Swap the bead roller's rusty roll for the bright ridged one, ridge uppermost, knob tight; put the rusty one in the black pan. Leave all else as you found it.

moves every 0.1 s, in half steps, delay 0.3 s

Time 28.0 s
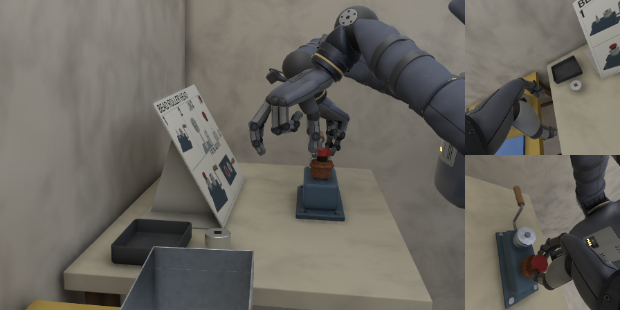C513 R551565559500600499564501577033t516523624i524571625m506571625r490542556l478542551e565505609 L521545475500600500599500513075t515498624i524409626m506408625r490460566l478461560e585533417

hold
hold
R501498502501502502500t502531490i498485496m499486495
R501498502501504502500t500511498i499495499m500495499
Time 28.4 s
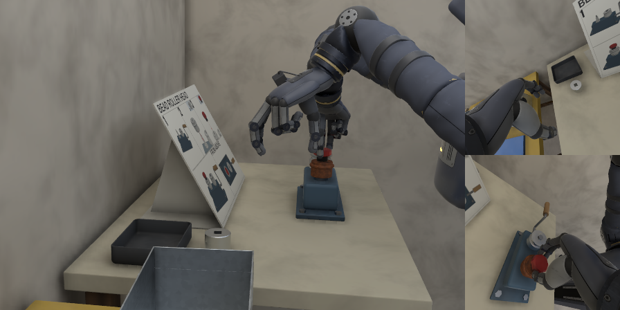C513 R551565559501600499534501594033t516523624i524571625m506571625r490542556l478542551e566504608 L521545475500600500599500513075t515498624i524409626m506408625r490460566l478461560e585533417

R501498502501506502500t500499500i500501500m500501500
R500498500500510500500t500498500i500502500m501502500
R500500500500520500500t501497500i500503500m500503500e501496497
R500500500500536500500t501497500i500504500m500504500
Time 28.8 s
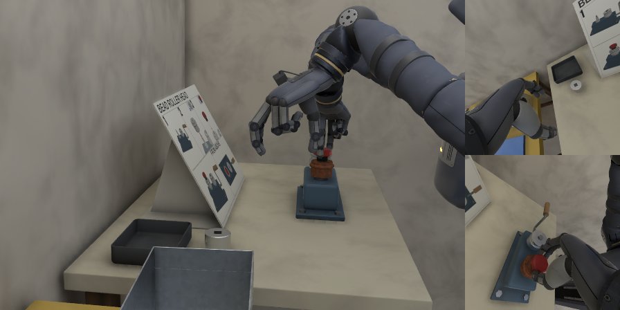C513 R551565560500600500536500593035t516522625i524572625m506571625r490542556l478542551e566503608 L521545475500600500599500513075t515498624i524409626m506408625r490460566l478461560e585533417

R500500500500566500500t500493500i500507500m500506500r500500503l501498502e500502504
R501500502500592500500t499496500i500504500m500503500r500499504l500499502
R499500503500606500500t499498500i500501500r500498507l501498506e502502531
R499500503500608500500t499501500r500500504l500499503
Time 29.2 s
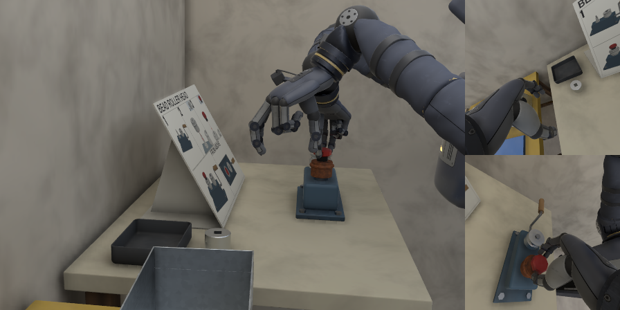C513 R551564559500600500555500584042t516518625i524576625m506575625r490542556l478542551e566503608 L521545475500600500599500513075t515498624i524409626m506408625r490460566l478461560e585533417

R500500500500608500500r500500504l501498503e502518566
R500500500500608500500r500500502l501499503e504536586
R501500502499608498500r500500502e509546597
R501500502497608499500r500500502e515558605
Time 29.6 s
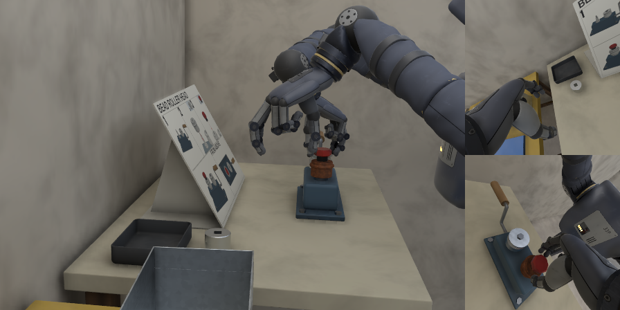C513 R551565559499600500599501511048t515515625i524578625m506578625r490541563l478539556e567505618 L521545475500600500599500513075t515498624i524409626m506408625r490460566l478461560e585533417

R501498502498610501500e530540601
R501500502500610500500r500499501l500501501
R503498501500608500500e559476577
R502500499501608502500
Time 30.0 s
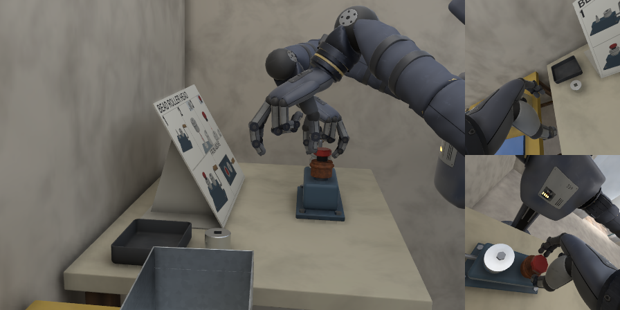C513 R551565559500600500583500444047t515515625i524578625m506578625r490541565l479539559e571515638 L521545475500600500599500513075t515498624i524409626m506408625r490460566l478461560e585533417

R500500500499608503500e573436545
R501498502498606501500
R503498501498600501500e576392487
R503500498501592502500
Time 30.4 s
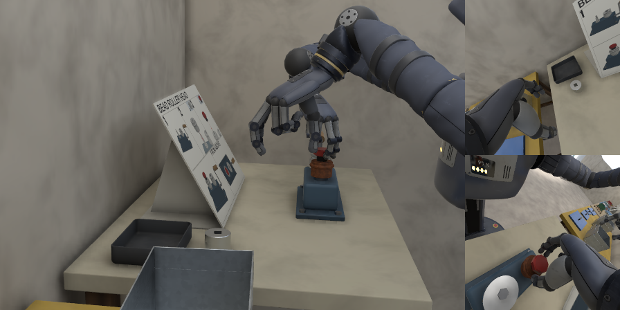C513 R551565560500600501506501400047t515515625i524578625m506578625r490540566l479539560e584506651 L521545475500600500599500513075t515498624i524409626m506408625r490460566l478461560e585533417

R502500496501586502500e586352394
R501498497500582500500e600350343
R500498500500580500500e606374310
R500498500500574500500e597418317
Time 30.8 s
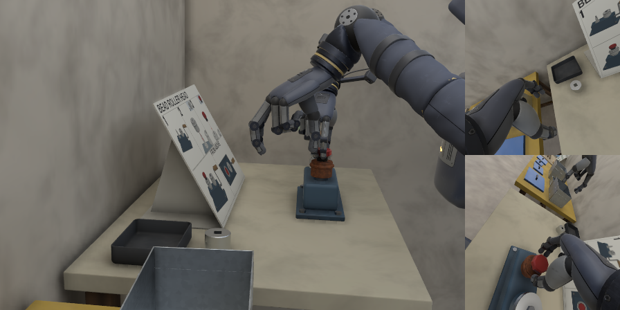C513 R551565560500600500447500415047t515515625i524578625m506578625r490540566l479539560e601480640 L521545475500600500599500513075t515498624i524409626m506408625r490460566l478461560e585533417

R500498500500566500500e568462367
R498500501500560500500e530488433
R497500502498562501500e507496465
R498500501498580501500e489502469
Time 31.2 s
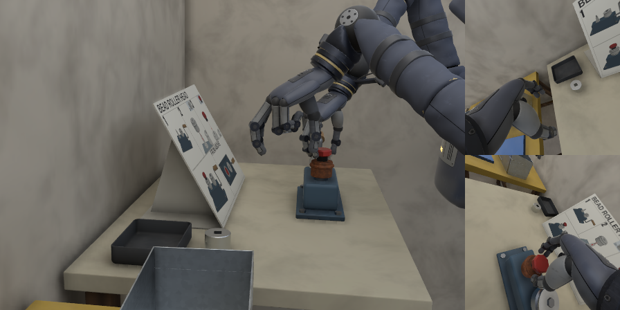C513 R552564559500600501408501461047t515515625i524578625m506578625r490540566l479539560e619461605 L521545474500600500599500513075t515498624i524409626m506408625r490460566l478461560e585533417

R499500498500598500500e465510472
R501500497500606500500e438520478
R499500498500608500500e417530482
R500502500499610498500e403540485
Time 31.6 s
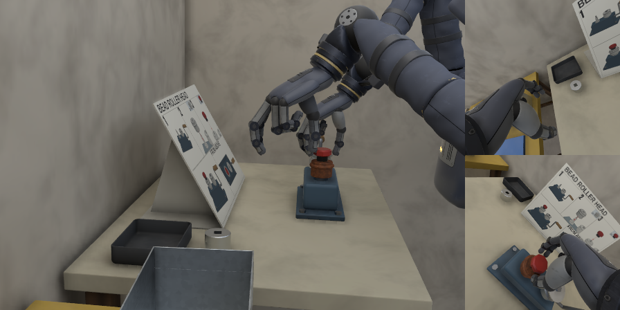C513 R551565560500600500400500508047t515515625i524578625m506578625r490540566l479539560e617462598 L521544475500600500599500513075t515498624i524409626m506408625r490460566l478461560e585533417

R502502499499610498500e395554492
R502502499499610498500e393566500
R502502499499610498500e394574509
R501502502499608498500e400580520
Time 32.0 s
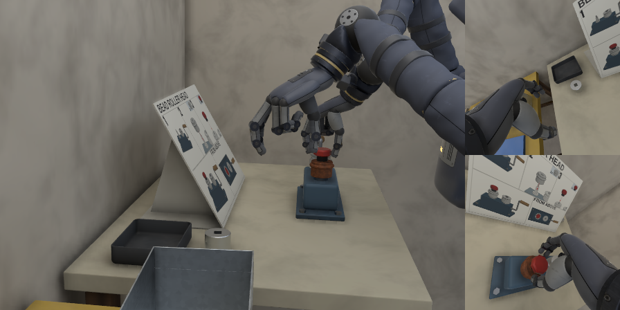C513 R551564560499600500437500577047t515515625i524578625m506578625r490540566l479539560e598470596 L521545475500600500599500513075t515498624i524409626m506408625r490460566l478461560e585533417

R499502503501602497500e447548497
R499502503501578497500e504502463
R502500499500552500500e531478449
R503498498498526501500
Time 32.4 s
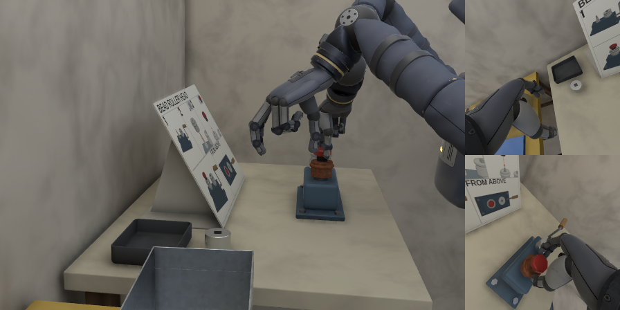C513 R551565560500600500520500598047t515515625i524578625m506578625r490540566l479539560e580484597 L521545475500600500599500513075t515498624i524409626m506408625r490460566l478461560e585533417

R500500500
hold
R498502501500500500500
Re503498494
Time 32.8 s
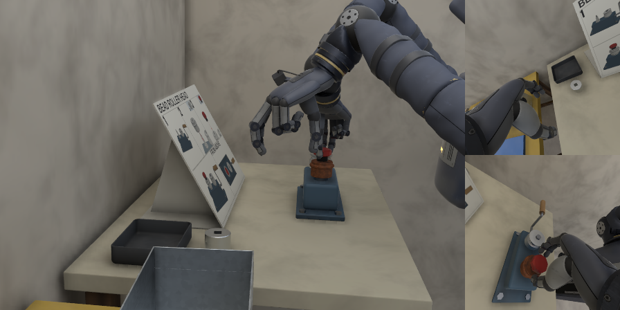C513 R551564559500600500543500590047t515515625i524578625m506578625r490540566l479539560e584481591 L521545474500600501599500513075t515498624i524409626m506408625r490460566l478461560e585533417

R502498499 L502500499
hold
hold
hold
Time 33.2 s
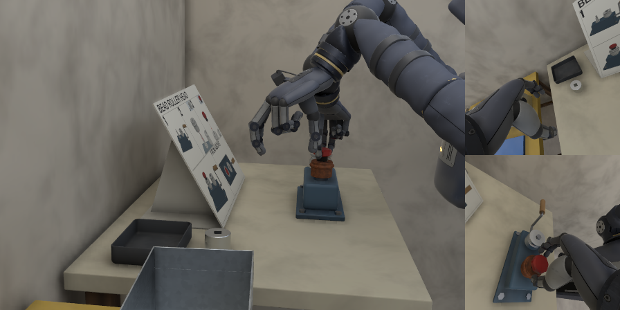C513 R551565559500600500543500590047t515515625i524578625m506578625r490540566l479539560e584480590 L521545475500600500599500513075t515498624i524409626m506408625r490460566l478461560e585533417

R500500500t500508500i500493500m500492500
R500500500500498500500t500512500i500488500m500488500
R501500502500496500500t500502500i500497500m500498500e495504508
R501500502500492500500t501512497i499496499m500496498r500500499l500500499e493504511
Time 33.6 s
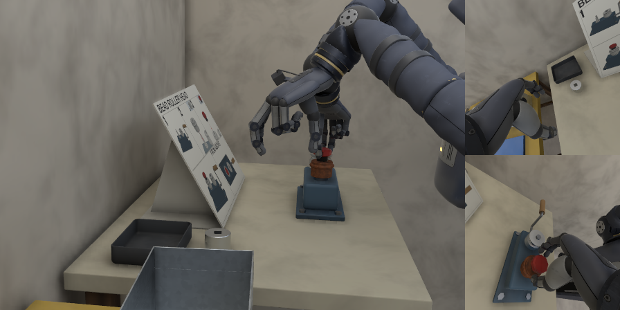C513 R551564560500600500543500590047t515516625i524578625m506578625r490540566l479539560e584480590 L521545475500600500599500513075t515498624i524409626m506408625r490460566l478461560e585533417

R500502500500488500500t502527492i498490497m500489495r500500497l500500497e493504511
R500500500500480500500t504541484i498482495m499482493e492506514
R501500502500462500500t503538485i498482495m499482493r500500497e483512531
R501500502500442500500t503539484i498480494m499480492r500500497l501501498e471524550
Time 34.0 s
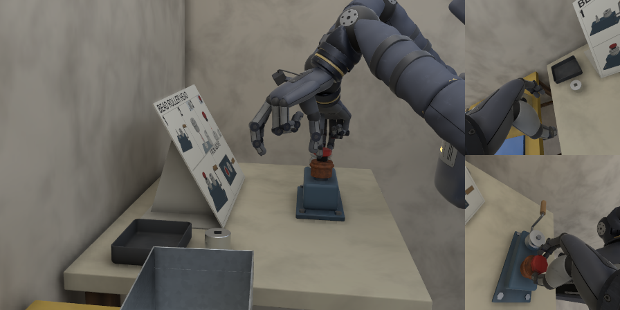C513 R551565560500600500539500592036t515521624i524572625m506572625r490540565l479539559e583481592 L521545475500600500599500513075t515498624i524409626m506408625r490460566l478461560e585533417

R499498503500418500500l501501498
R499498503500398500500i498479494r500500497l501501498
R501500502500390500500i498480495m500481493r500501497l500500498
R499500503500388500500
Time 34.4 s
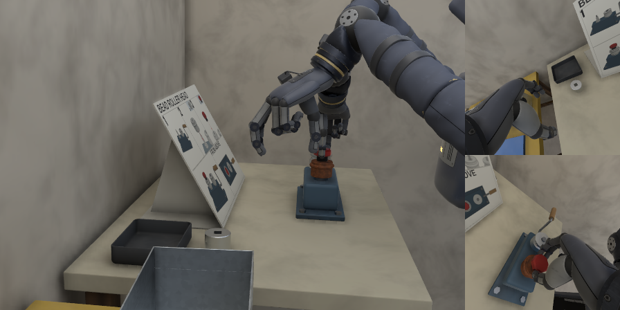C513 R551565559500600500507500600033t516523624i524572625m505571625r490540562l479540556e580484600 L521545475500600500599500513075t515498624i524409626m506408625r490460566l478461560e585533417

R499498503500388500500t502537486i497481495r500501497l500500498
R498500501500390500500t502536487i497482495m501482494l500501498
R498500501500390500500t502535487m501483494r500501498
R500500500500390500500t502534488i498483495m500484494l500501498e513542620
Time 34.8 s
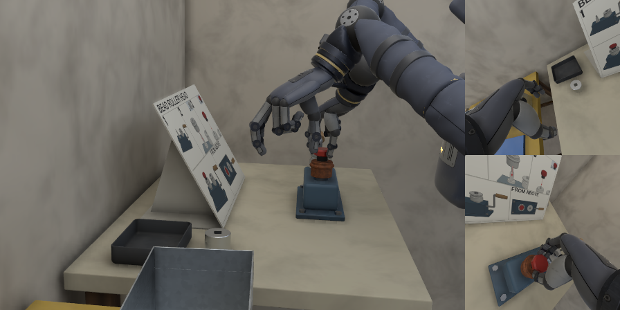C513 R551565560500600500432500573033t516523624i524571625m505571625r490541559l479540554e582484615 L521545475500600501599500513075t515498624i524409626m506408625r490460566l478461560e585533417

R500500500500388500500t501532489i498484496r500501499
R500500500500390500500t501531489m500485494r500501499e519566612
R500500500500400500500i499485496
R500500500500408500500t501531490m500485495
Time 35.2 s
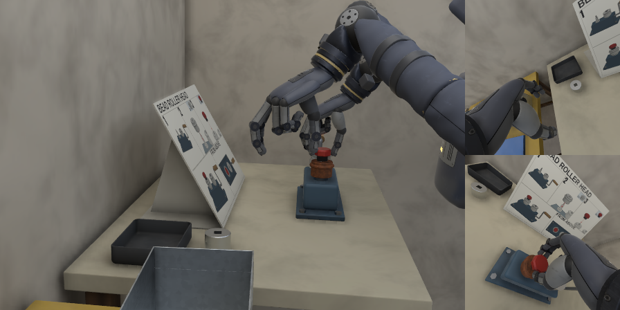C513 R551564560500600500400500500034t515523624i524571625m506571625r490542556l478542551e585493639 L521545475500600500599500513075t515498624i524409626m506408625r490460566l478461560e585533417

R500500500499414498500t502532489i498484496m500484495e507558551
R500498500500416500500e493566535
R500500500500416500500e472594523
R500500500500410500500e454618504
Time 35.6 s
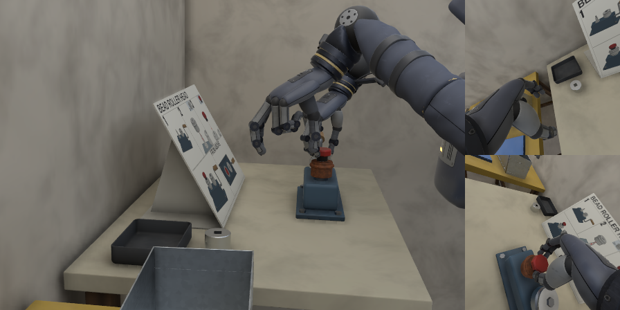C513 R551564560500600500425500433034t514523624i524571625m506572625r490543556l478542551e588506655 L521545475500600500599500513075t515498624i524409626m506408625r490460566l478461560e585533417

R500500500500404500500e446620483
R500500500500396500500
R500500500500392500500
R502500499500388500500
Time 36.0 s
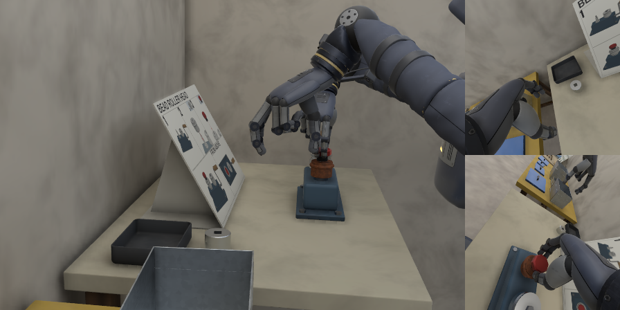C513 R551564560500600500489500401034t515523624i524571625m506572625r490543556l478542551e580528656 L521545475500600500599500513075t515498624i524409626m506408625r490460566l478461560e585533417

R502500499500386500500e447512418
R502500499501388502500e452490410
R502500499501388502500
R502500499501388502500e467470408
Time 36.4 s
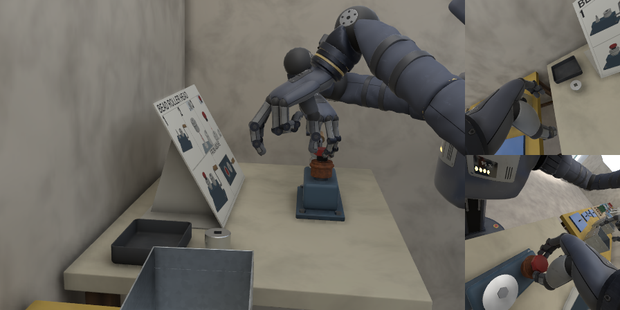C513 R551564560501600500556499417034t514522624i524571625m506571625r490543556l478542551e568537642 L521545475500600500599500513075t515498624i524409626m506408625r490460566l478461560e585533417

R502500499501388502500e481436421
R502500499502388503500e494406422
R502500499502388503500e510384427
R503500501501388502500e524380430
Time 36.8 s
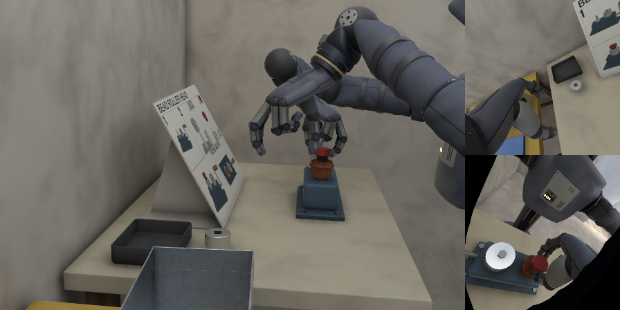C513 R551564560500600499600500496034t515522624i524571625m507571625r490543556l478542551e561530625 L521545475500600500599500513075t515498624i524409626m506408625r490460566l478461560e585533417

R501500502501388502500e530398441
R501500502501398502500e526432457
R501500502502416503500e517462478
R501500502502442503500
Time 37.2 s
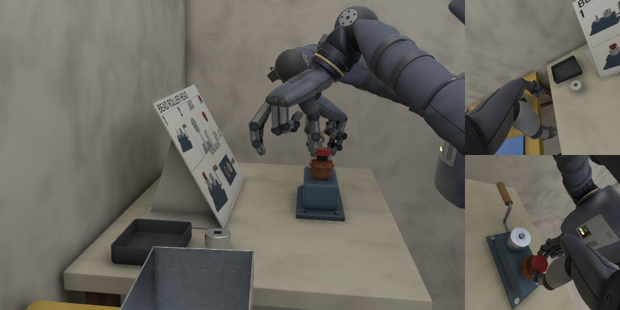C513 R551564559501600499578500563034t516522624i524571625m507571625r490543556l478542551e564508610 L521545475500600500599500513075t515498624i524409626m506408625r490460566l478461560e585533417

Rt500531490i498485496
R501500502501494502500
hold
hold
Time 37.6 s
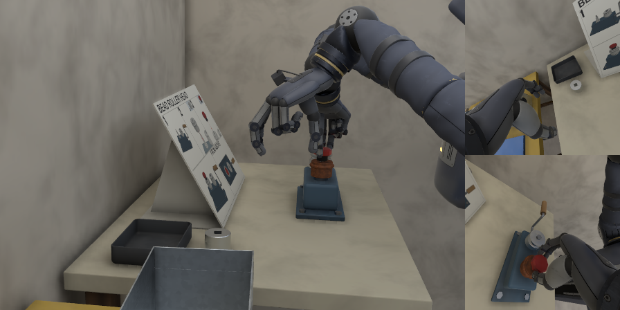C513 R551564559501600500535500594034t516522624i524571625m507571625r490543556l478542551e566503608 L521545475500600500599500513075t515498624i524409626m506408625r490460566l478461560e585533417

R501500502499502503500t500516496i499492498m499492497
R501500502499504503500t500501500i500499500m500499500
R501500502499506503500t500499500i500502500m500501500
R501500502499508503500t500498500i500503500m500503500e504492500
R498500501501520502500t500497500i500504500m500504500
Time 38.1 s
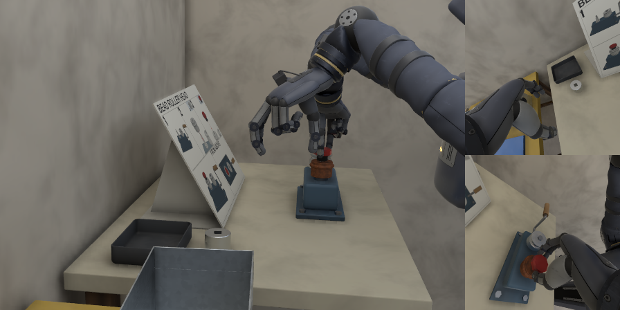C513 R551564559501600500535500594035t516522624i524572625m506571625r490543556l478542551e566503608 L521545475500600500599500513075t515498624i524409626m506408625r490460566l478461560e585533417

R498500501501536502500t500493500i500506500m500506500r500499502l500499501
R499500503500566500500t500495500i500504500m500504500r500497503l501498505e498504508
R499500503500594500500t499498500i500502500r500498506l500499504e501500518
R498500501501606502500r500499504l501498504
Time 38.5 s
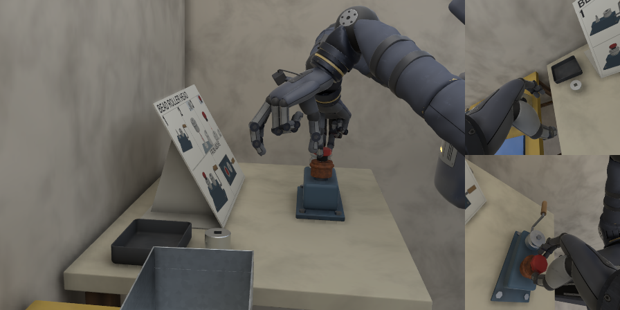C513 R551564559500600500545500589042t516518625i524575625m506575626r490543556l478542551e566503608 L521545475500600500599500513075t515498624i524409626m506408625r490460566l478461560e585533417

R500500500500608500500r500500503l500499504e506500545
R501500502498608501500t500501500r500500502l501499504e503518568
R499498503498608501500r500500502l500501503e504536589
R499500503500608500500r500500502l501500502e507548598
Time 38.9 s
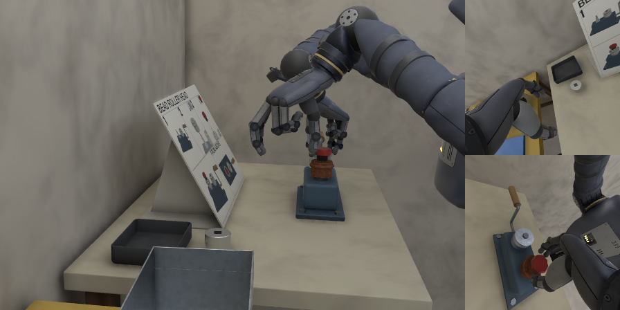C513 R551564559500600500595500531048t515515625i524578625m506578626r490540561l478539556e567504614 L521545475500600500599500513075t515498624i524409626m506408625r490460566l478461560e585533417

R501500502500608500500r500500502e514556603
R501500502500608500500r500500502
R501500502498608501500r500500502
R502498499498608501500
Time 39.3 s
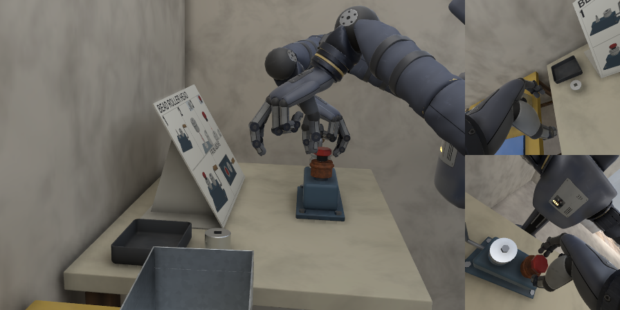C513 R551564560500600501593500462048t515515625i524578625m506578626r490540564l479539559e569513633 L521545475500600500599500513075t515498624i524409626m506408625r490460566l478461560e585533417

R503500501498610501500e566462565
R501500502501610502500
R500498500501606502500e576414518
R502498499498600501500
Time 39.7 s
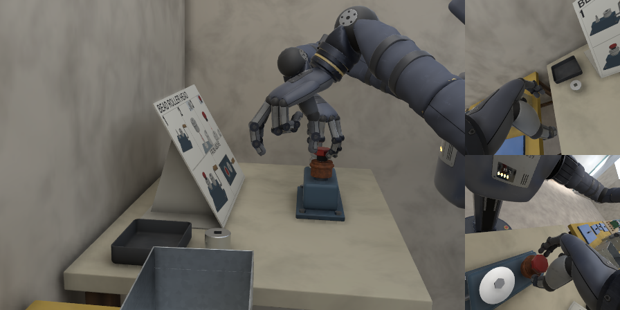C513 R551564560501600500527500404048t515515625i524578625m506578626r490540566l479539560e581510650 L521545475500600500599500513075t515498624i524409626m506408625r490460566l478461560e585533417

R503500498498594501500e580368443
R502500496500588500500
R501498497501584502500
R502498499501580502500
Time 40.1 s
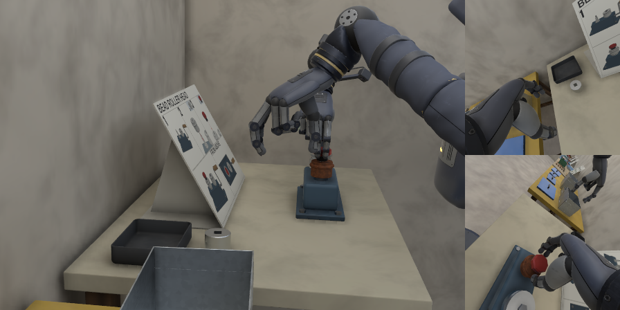C513 R551564560501600500454500411048t515516625i524578625m506578626r490540566l479539560e597488647 L521545475500600500599500513075t515498624i524409626m506408625r490460566l478461560e585533417

R500498500500572500500e597422322
R498498501500564500500e564464376
R499500503500558500500e526488438
R498500504498560501500e507496465
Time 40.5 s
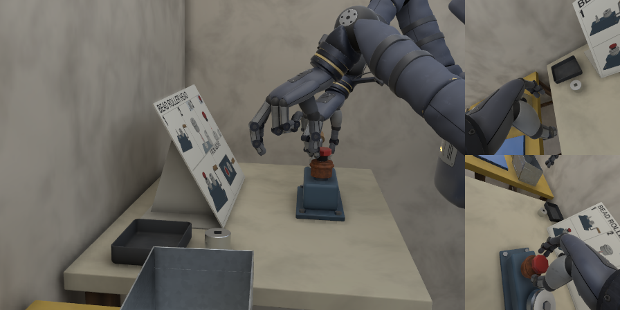C513 R551564560500600501416500446048t515516625i524578625m506578626r490540566l479539560e617463611 L521545475500600500599500513075t515498624i524409626m506408625r490460566l478461560e585533417

R498500501498578501500e491502468
R498500497500598500500e467510471
R500500496500606500500e439520476
R501500497499608498500e419528481
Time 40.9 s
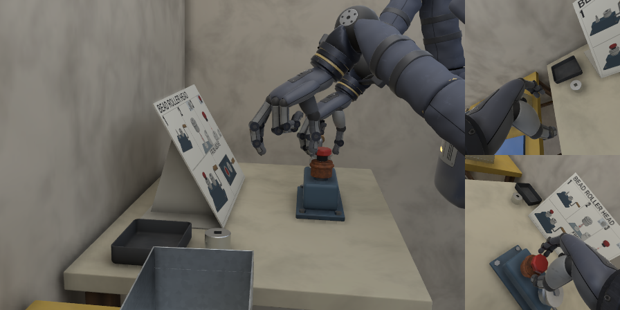C513 R551564560500600500401500489048t515516625i524578625m506578626r490540566l479539560e619461600 L521545475500600500599500513075t515498624i524409626m506408625r490460566l478461560e585533417

R500500500499610498500e406540486
R501502502499610498500e395552492
R502502499499610498500e391564500
R502502499499608498500e393574508
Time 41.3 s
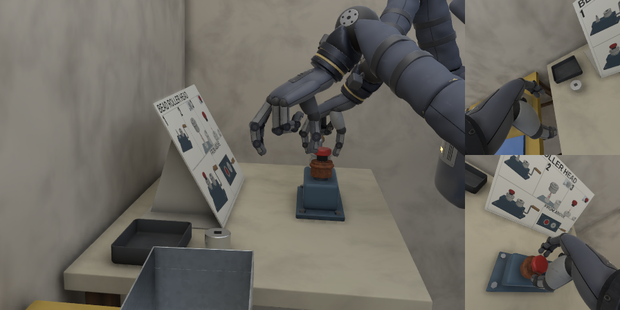C513 R551564560500600500422500562048t515516625i524578625m506578626r490540566l479539560e604467596 L521545475500600500599500513075t515498624i524409626m506408625r490460566l478461560e585533417

R500504500499604498500e402580516
R499504503501600497500
R500502504501580497500e494510471
R502500499500554500500e528480453
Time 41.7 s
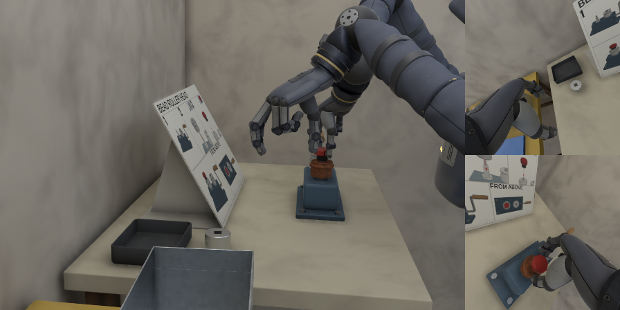C513 R551564559499600500490500600048t515516625i524578625m506578626r490540566l479539560e583481598 L521545475500600500599500513075t515498624i524409626m506408625r490460566l478461560e585533417

R501498497498528501500e525482467
hold
hold
R499500503500500500500
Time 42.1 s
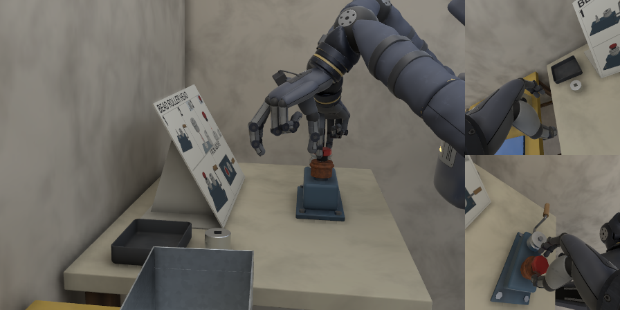C513 R551564560500600500541500591048t515516625i524578625m506578626r490540566l479539560e584481591 L521545475500600500599500513075t515498624i524409626m506408625r490460566l478461560e585533417

hold
Rt500503500i500497500m500497500
Rt500511500i500489500m500488500
R500500500500498500500t500507499i499496500m500496499
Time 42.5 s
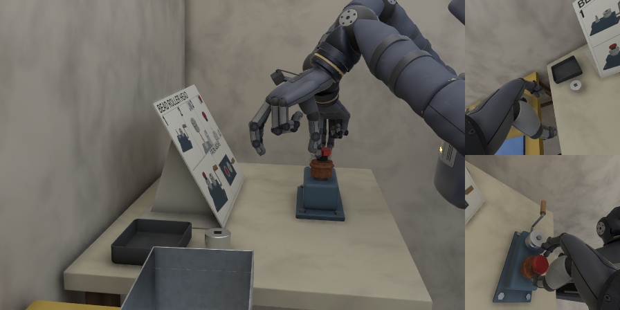C513 R551564560500600500542500591048t515516625i524578625m506578626r490540566l479539560e584481591 L521545475500600500599500513075t515498624i524409626m506408625r490460566l478461560e585533417

R500500500500496500500t500501500i499498500m500498500
R500500500500494500500t501510498i499495499m500494498e493504509
R500500500500488500500t502525494i499486497m499486496r500500498l500500498e489506513
R501500502500482500500t503538486i498479494m499480492r500500497
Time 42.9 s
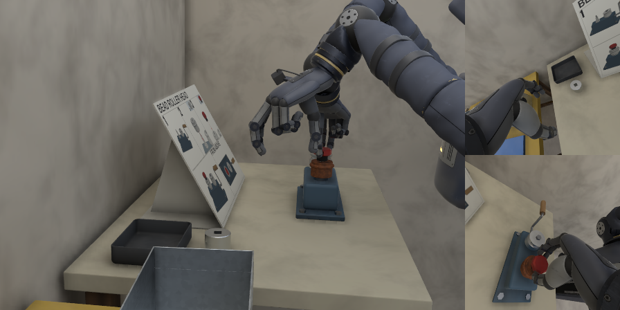C513 R551564560500600500541500591038t515520625i524573626m506573625r490540566l479539560e584481591 L521545475500600500599500513075t515498624i524409626m506408625r490460566l478461560e585533417

R501500502500466500500t503540485i498479494m499479492l501500497e486510527
R500500500500446500500t503541484r500500497e472524547
R500500500500422500500t503540484r500500497l501501497
R501500502500402500500t503539484
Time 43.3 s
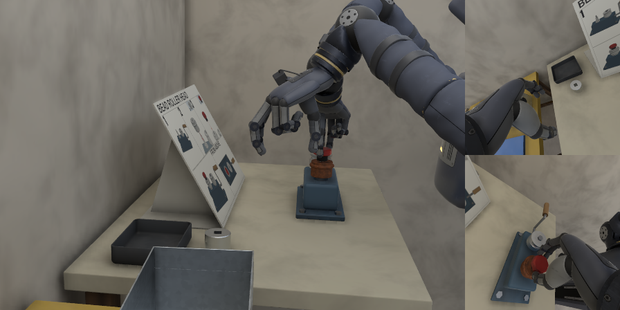C513 R551564560500600500531500595034t516522624i524570625m506571625r490540564l479539558e582482595 L521545475500600500599500513075t515498624i524409626m506408625r490460566l478461560e585533417

R501500502500392500500t503538486m500481493r500500497l500500498e504498562
R501500502500390500500t502536487i498482495m500482493r500500497l500500498
R499500503500388500500t502534488l500500498
R500500500500390500500t502532489i498484495m500483494r499501498l500501498
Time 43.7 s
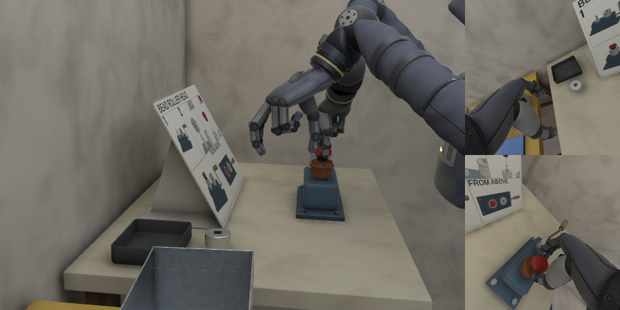C513 R551564560500600500470500595033t516522624i524571625m505571625r491540561l479540555e581483606 L521545475500600500599500513075t515498624i524409626m506408625r490460566l478461560e585533417

R500500500500390500500t501531490i497485496m500484495
R500500500500388500500t501530490m500485495l500501499
R500500500500388500500t501529490i498485496r500501499l500501499e518554617
R501500502500390500500t501529491
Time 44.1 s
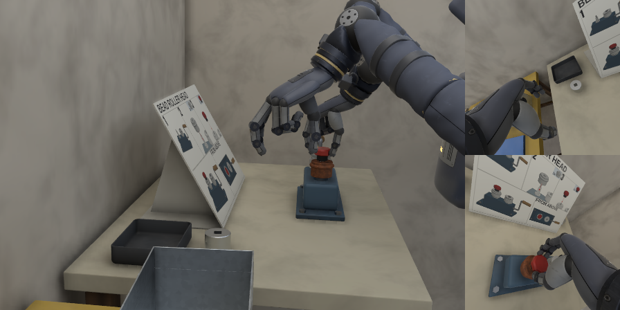C513 R551564560500600500410500543034t516522624i524571625m506571625r490540558l479540552e583487627 L521545475500600500599500513075t515498624i524409626m506408625r490460566l478461560e585533417

R501500502500398500500t501530490r500501499l500501499e522564592
R500500500500408500500t501531490i498484496m500484494r500501499
R500500500500414500500
R500500500499416498500
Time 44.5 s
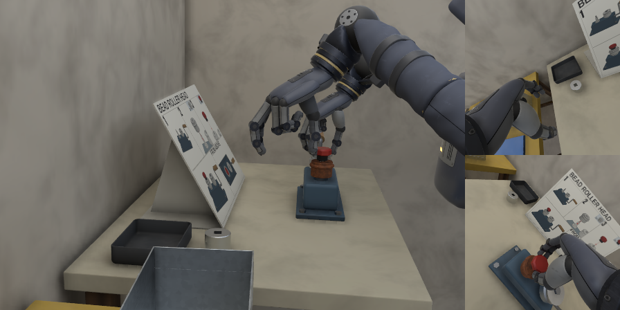C513 R551564560500600500407500463034t515522624i524571625m506571626r490541557l478541552e587500649 L521545475500600500599500513075t515498624i524409626m506408625r490460566l478461560e585533417

R500500500499416498500e476588526
R500500500500414500500e459608510
R498500501500408500500
R498500501500402500500
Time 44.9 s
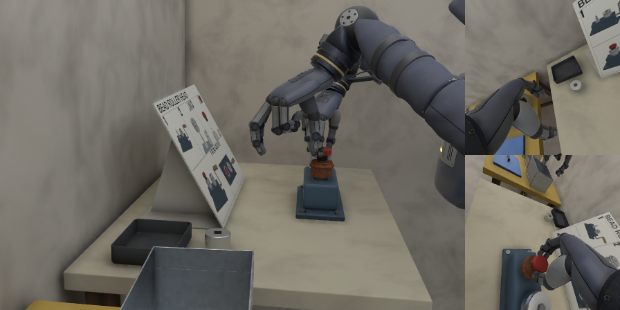C513 R551564560500600500447501415034t515522624i524571625m506571626r490542556l478542551e586515657 L521545475500600500599500513075t515498624i524409626m506408625r490460566l478461560e585533417

R500500500500396500500
R500500500501390502500
R500500500501388502500e443522420
R500500500500388500500
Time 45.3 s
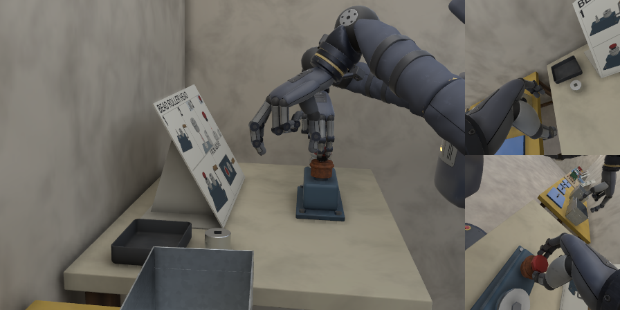C513 R551564560500600500522500403034t515522624i524571625m506571625r490542556l478542551e576531652 L521545475500600500599500513075t515498624i524409626m506408625r490460566l478461560e585533417

R500500500500388500500e453498405
R500500500501386502500e462480404
R500500500502388503500e475446410
R502500499503388501500e490420420
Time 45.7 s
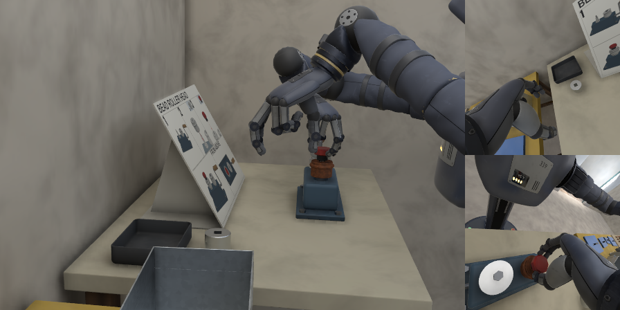C513 R551564560500600499587499450034t515522624i524571625m506571625r490542556l478542551e564534635 L521545475500600500599500513075t515498624i524409626m506408625r490460566l478461560e585533417

R502500499503388501500e505394423
R500500500501388502500e519384426
R500500500502388503500e530394436
R500498500502394503500e529422450
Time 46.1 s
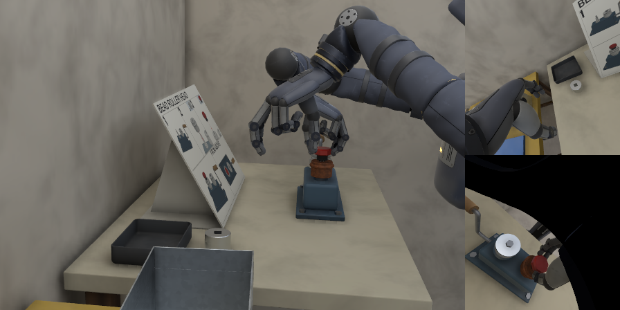C513 R551564560501600499598499521034t515522624i524570625m506571625r490542556l478542551e561520618 L521545475500600500599500513075t515498624i524409626m506408625r490460566l478461560e585533417

R500498500501410502500e524446470
R500500500501434502500
R500498500502464503500
hold
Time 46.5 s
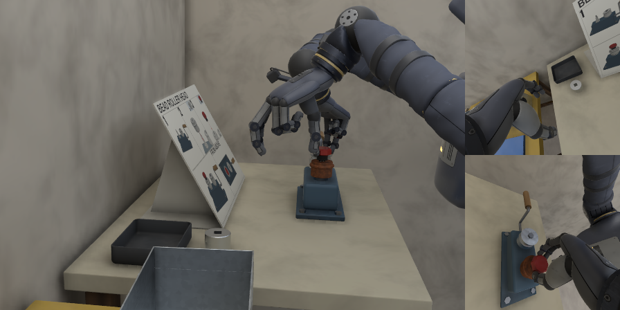C513 R551564560501600499555500584034t516522624i524571626m506571625r490542556l478542551e566503608 L521545475500600500599500513075t515498624i524409626m506408625r490460566l478461560e585533417

Rt500530490r499501500
hold
Rt500520495i499490498m500490497r500501500
R500500500500502500500t500505499i500498499m500497499r501500500
